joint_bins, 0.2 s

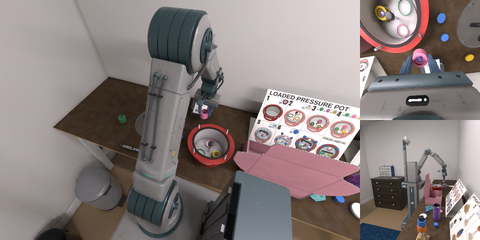R joints 89 24 -5 113 4 42 -4, 38 -477 182, 1 -1 -100, 100 -5 1, 40. Torso joints 537. Base. Head -68 50. Camera -47 56 767, 24 -58 -78, -93 -37 -1

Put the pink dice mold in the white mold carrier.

150 114 132 153 127 116 87 69 128 128 128 128 128 128
